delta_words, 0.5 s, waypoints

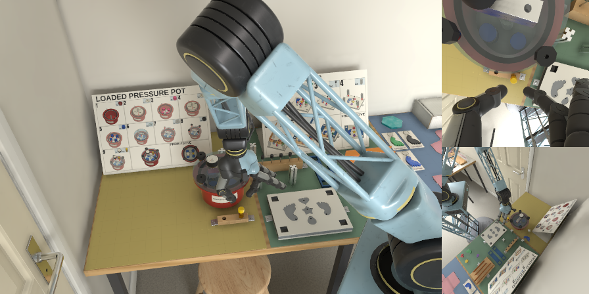R 26 853 804, 7 100 2, 95 -7 31, 31, tips 0 -29 176, 30 120 161, 0 26 178, -30 125 156. Camera 974, -3 64 77, 100 4 0

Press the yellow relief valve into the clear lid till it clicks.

R down 12 tipaway 0 open 1t500499500i500503497m500501500r500500500
